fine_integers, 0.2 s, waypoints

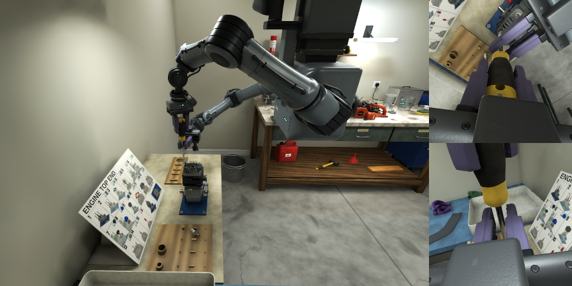R 498 23 338, 18 98 0, 98 -18 0, 17. L 498 24 416, 0 0 -100, -86 -50 0, 33. Base. Camera 354 832 772, 1 -89 -46, -100 -1 0
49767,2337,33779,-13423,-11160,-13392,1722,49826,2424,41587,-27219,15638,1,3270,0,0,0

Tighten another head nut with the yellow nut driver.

49795,2371,33770,-13363,-11246,-13396,1722,49914,2406,41604,-29959,9376,10,2316,18,-1,0
